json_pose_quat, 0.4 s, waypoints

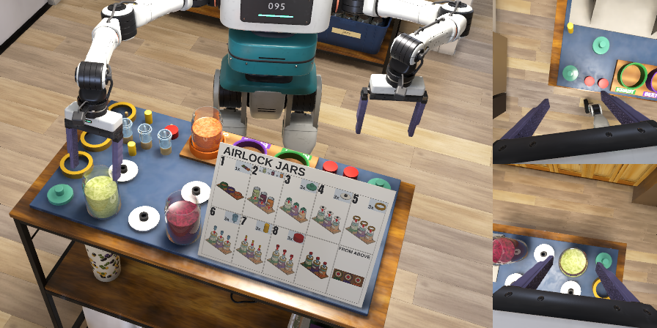R 650 -437 169, 20 -6 -98, -30 -95 0, 106. L 480 298 197, 0 0 -100, 0 -100 0, 128. Base. Camera 1689 -67 1318, -69 0 -73, -4 100 4
{"right": {"position": [0.650, -0.437, 0.169], "rotation": [0.017, 0.983, -0.150, 0.105], "gripper": 0.106}, "left": {"position": [0.480, 0.298, 0.197], "rotation": [0.000, 1.000, 0.001, 0.000], "gripper": 0.128}, "base": [0.000, 0.000, 0.000]}

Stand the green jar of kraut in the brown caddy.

{"right": {"position": [0.650, -0.434, 0.099], "rotation": [0.013, 0.983, -0.154, 0.103]}, "left": {"position": [0.480, 0.299, 0.197]}}
